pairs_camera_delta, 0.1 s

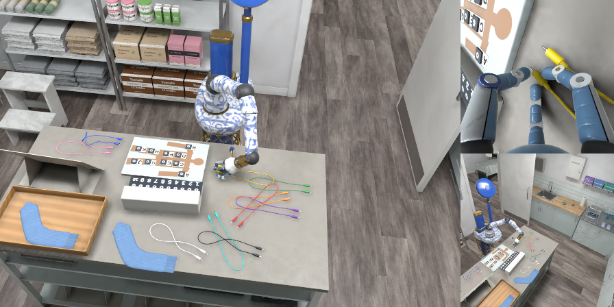R -64 94 2250, -69 29 66, 67 61 42, 21, tips 0 -20 146, 16 7 146, -17 7 145. Base. Camera 1796, 1 -65 -76

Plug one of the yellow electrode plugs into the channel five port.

position x=-1 y=+1 z=+2 rotation rx=-0.1 ry=+0.0 rz=-0.1 grip=+4 thumb thumb_x=+0 thumb_y=+0 thumb_z=+0 index index_x=+1 index_y=+4 index_z=+1 middle middle_x=-1 middle_y=+5 middle_z=+2 | base forward=+0 left=+0 turn_left=+0.0
